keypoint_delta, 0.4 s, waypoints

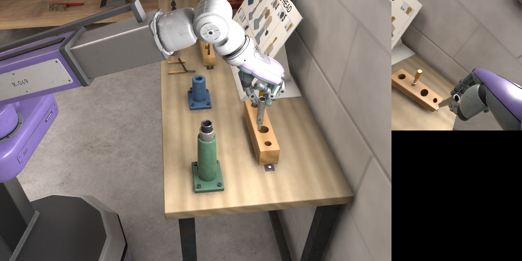R 132 501 660, 0 100 0, 100 0 7, 10, tips 15 34 122, 23 58 122, 6 61 123, -8 29 66, -16 31 57. Camera 705, -2 67 74, 100 3 0

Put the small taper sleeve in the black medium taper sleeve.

R468468488512500506491500492t501511496i499495499m500494498r499500498l500501500
